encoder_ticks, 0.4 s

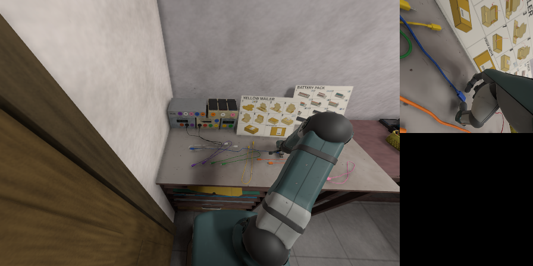R joints 34 46 105 -13 -31, 552 -343 5, -6 -34 -94, 98 -17 0, 14, tips 16 26 107, 21 67 108, 6 43 66. Torso joints 625. Base. Camera 19 176 757, 68 3 -74, 4 -100 0
2439,2570,3247,1902,1694,14,16,26,107,21,67,108,6,43,66,625,0,0,2048

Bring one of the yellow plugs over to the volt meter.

2439,2566,3249,1905,1694,12,17,28,107,18,66,108,6,43,74,626,0,0,2048
